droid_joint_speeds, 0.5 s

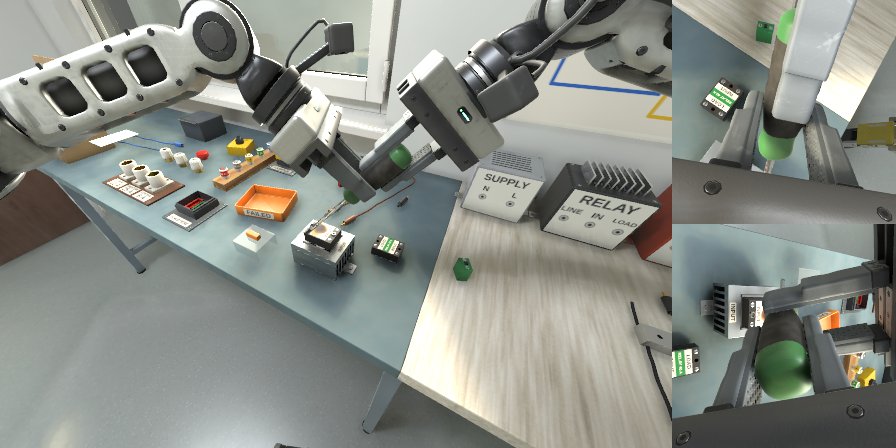R joints 102 42 -81 108 -60 65 67, 401 -17 240, 0 66 -75, 0 75 66, 29. L joints 93 41 -75 109 114 -63 -22, 402 1 222, 0 -71 -70, -100 0 0, 31. Torso joints 377. Base. Head 6 42. Camera 123 9 397, 74 8 -67, 11 -99 0

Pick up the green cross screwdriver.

[0.00, 0.00, 0.00, 0.00, 0.00, 0.00, 0.00, 0.83, 0.01, -0.01, 0.00, -0.01, 0.00, -0.01, 0.00, 0.44, 0.000, 0.000, 0.000, 0.000, 0.00, 0.00]
